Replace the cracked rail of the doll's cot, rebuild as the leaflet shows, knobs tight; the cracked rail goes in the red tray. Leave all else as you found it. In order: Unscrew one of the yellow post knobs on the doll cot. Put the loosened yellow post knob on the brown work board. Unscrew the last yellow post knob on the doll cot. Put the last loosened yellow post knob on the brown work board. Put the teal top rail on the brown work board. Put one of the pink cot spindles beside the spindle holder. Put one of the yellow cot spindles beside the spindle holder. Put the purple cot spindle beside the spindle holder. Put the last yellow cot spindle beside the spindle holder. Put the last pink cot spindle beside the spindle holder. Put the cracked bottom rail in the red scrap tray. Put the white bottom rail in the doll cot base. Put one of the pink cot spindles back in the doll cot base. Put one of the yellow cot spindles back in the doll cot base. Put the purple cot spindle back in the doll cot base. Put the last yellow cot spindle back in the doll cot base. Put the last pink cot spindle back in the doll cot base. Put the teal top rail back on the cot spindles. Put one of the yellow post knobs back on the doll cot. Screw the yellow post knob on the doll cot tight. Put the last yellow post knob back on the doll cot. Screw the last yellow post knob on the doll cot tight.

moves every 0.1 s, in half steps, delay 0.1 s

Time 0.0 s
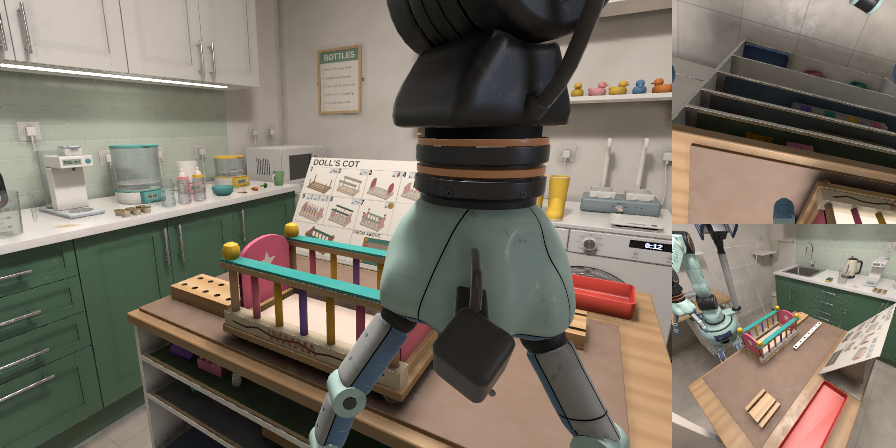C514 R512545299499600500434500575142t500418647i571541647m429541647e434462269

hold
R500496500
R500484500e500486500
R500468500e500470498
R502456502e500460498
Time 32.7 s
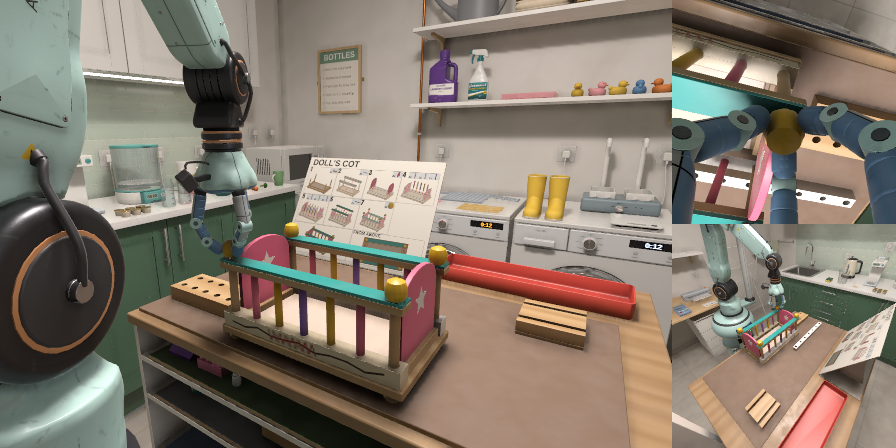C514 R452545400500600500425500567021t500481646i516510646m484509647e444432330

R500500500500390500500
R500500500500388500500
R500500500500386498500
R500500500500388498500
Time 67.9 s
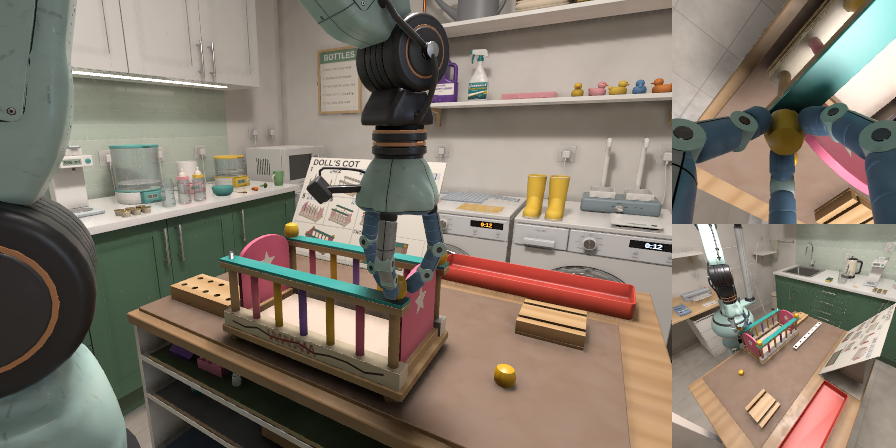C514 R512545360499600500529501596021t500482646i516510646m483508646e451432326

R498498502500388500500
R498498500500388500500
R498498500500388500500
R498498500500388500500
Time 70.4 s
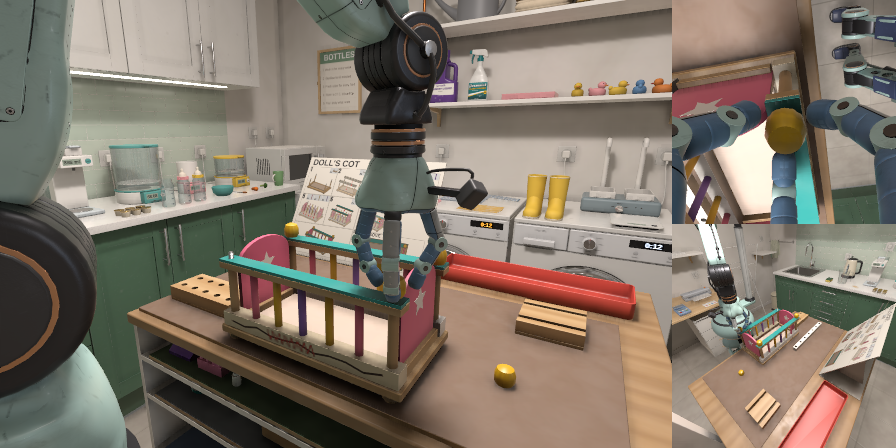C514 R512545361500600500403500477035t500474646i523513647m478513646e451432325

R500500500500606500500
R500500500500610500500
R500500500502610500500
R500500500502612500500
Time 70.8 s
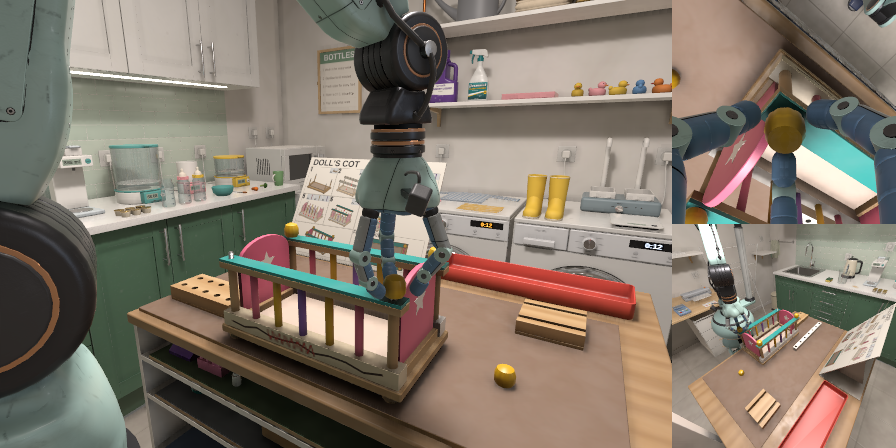C514 R512545361500600499415500552035t500474646i523513647m478513646e451432325

R500500500500612500500
R500500500500612502500t500505500i495498499m503498500
R500500500500610500500
R500500500500612500500t500505500i495498500m503498501
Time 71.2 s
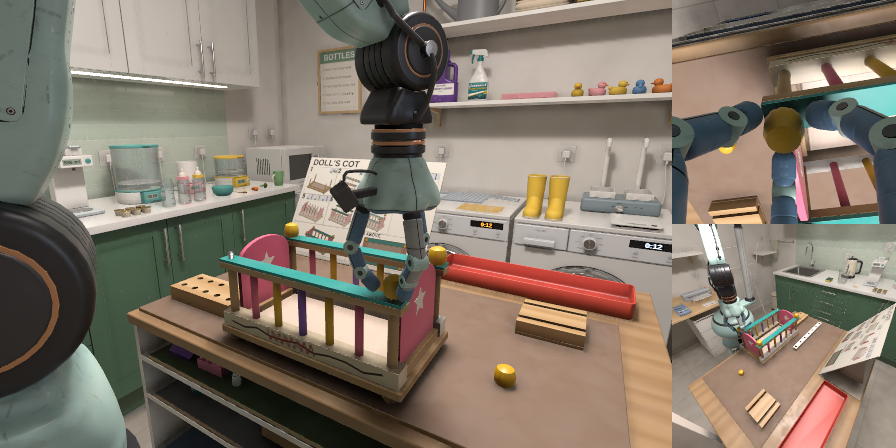C514 R512545360500600499482501598031t500477646i520512647m479512646e451432325

R500500500502612500500t500505500i496498500m503498500
R500500500502598500500t500499500i496498500m504498500
R500500500500518500500t500499500i498499500m505498500
R500500500500434500500t500501500i499499500m501500500
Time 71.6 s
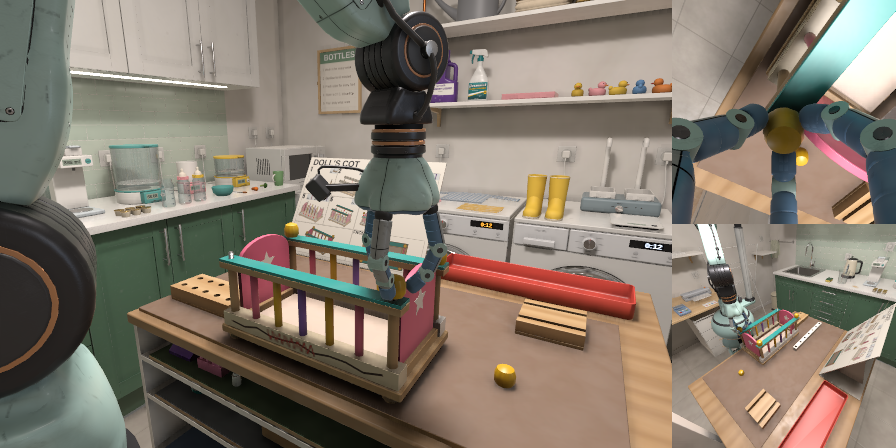C514 R512545360500600500550500586025t500479647i517510647m482510647e451432325

R500500500500396500500t500507498i493496497m506497497
R500500500498388500500t500512495i487492493m512493493
R500500500498388500500t500514494i483489490m516491491
R500500500500386500500
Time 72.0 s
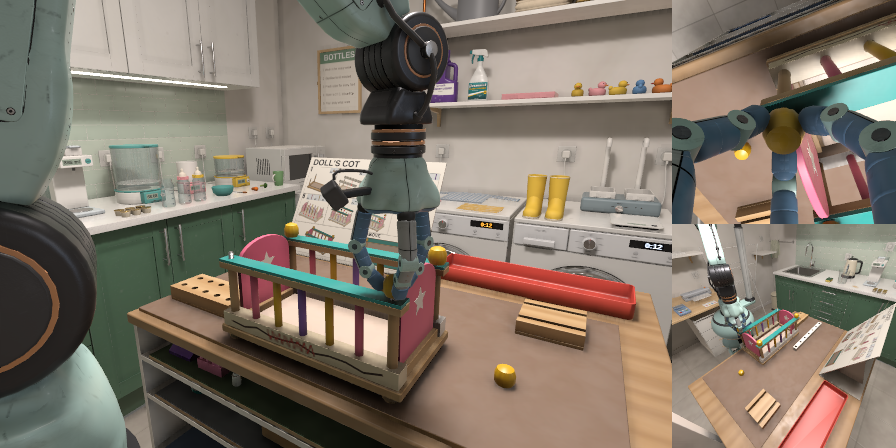C514 R512545360500600499477501597021t500481646i516510647m484509646e451432326

R500500500500390500500t500513494m514491492
R500500500500390500500
R500500500500388500500
R500500500500388500500
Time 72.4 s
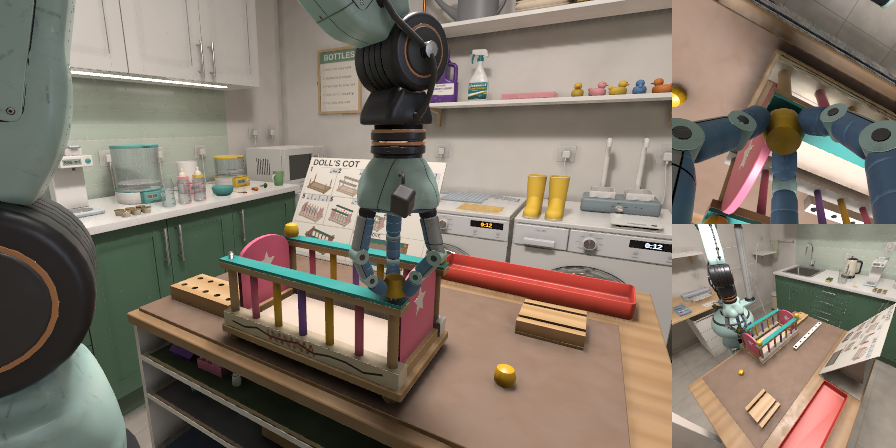C514 R512545361500600500413500549021t500481646i515510646m485509646e451432325

R500500500500388500500
R500498500500396500500
R502496500500434498500
R502496500500476498500
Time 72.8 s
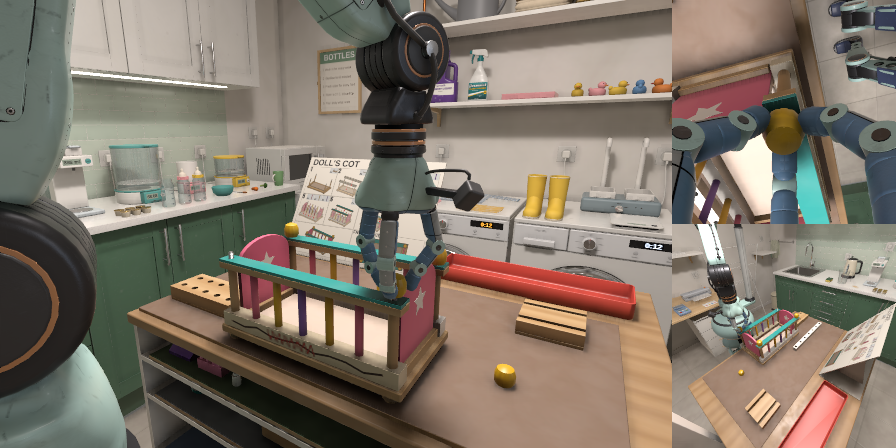C514 R512544360499600500403499474021t500481646i515510646m485509646e451432325

R500498500500496500500t500511495i487490492m511493494
Rt500509496i489491494m509494495
Ri490491494m508494496
hold
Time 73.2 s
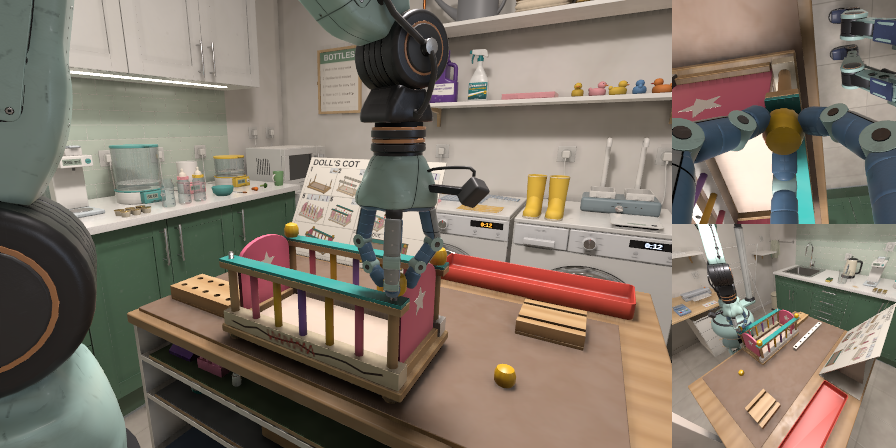C514 R512544360500600500405500470021t500481646i516510646m484510646e451432325

R502496500
R514478498500508500500
R531466491500520500500
R560490482500542500500t500510496i489491494m510494496
R585524477500562500500
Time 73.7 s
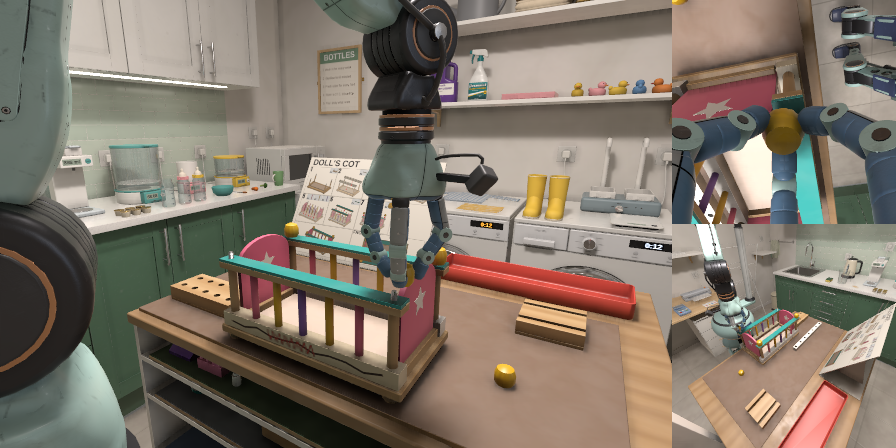C514 R515540360500600500403500476021t500481646i516510646m484509646e450432325

R583562481500570500500t500511495i488491493m510493494
R566588483498572500500t500512494i486490492m512492493
R548604487498572498500t500514494i484489491m513491493
R533606490500572498500
